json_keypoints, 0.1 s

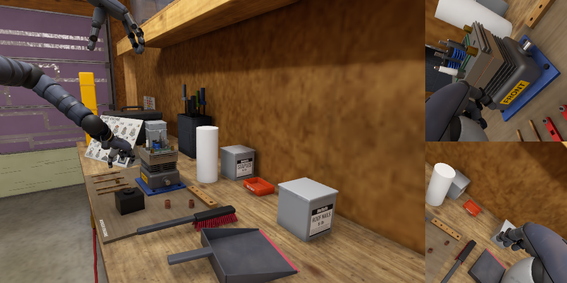R 435 73 573, 0 0 -100, 100 0 0, 96, tips 15 -12 123, 21 106 124, 4 106 125, -13 107 122, -28 104 102. L 487 398 152, -2 39 -92, -100 -8 -1, 48, tips 15 -3 125, 15 -90 126, 6 -43 74, -10 -40 66, -21 -39 60. Base. Camera 290 -642 482, 52 82 -23, 85 -53 1
{"right": {"points": [435.1, 72.7, 693.5, 377.1, 72.7, 573.4, 493.1, 72.7, 573.5], "thumb": [14.9, -12.0, 123.1], "index": [21.1, 105.6, 124.2], "middle": [3.9, 106.3, 125.3], "ring": [-12.6, 106.7, 121.6], "little": [-28.2, 104.3, 102.2]}, "left": {"points": [489.5, 351.5, 262.3, 453.1, 395.4, 151.3, 521.3, 401.0, 152.3], "thumb": [14.9, -3.3, 124.7], "index": [15.0, -89.8, 125.8], "middle": [6.1, -43.4, 74.2], "ring": [-9.5, -40.1, 66.1], "little": [-21.2, -39.1, 59.5]}, "base": [0.0, 0.0, 0.000]}

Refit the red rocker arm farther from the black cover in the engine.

{"right": {"points": [435.3, 72.5, 693.4, 377.3, 72.5, 573.4, 493.3, 72.5, 573.4]}, "left": {"points": [483.0, 348.8, 210.6, 447.9, 397.0, 101.0, 516.1, 399.1, 101.3], "thumb": [14.9, -3.1, 124.7], "index": [15.0, -90.0, 125.8], "middle": [6.5, -43.4, 74.2], "ring": [-10.1, -40.2, 66.0], "little": [-20.9, -38.5, 59.5]}}
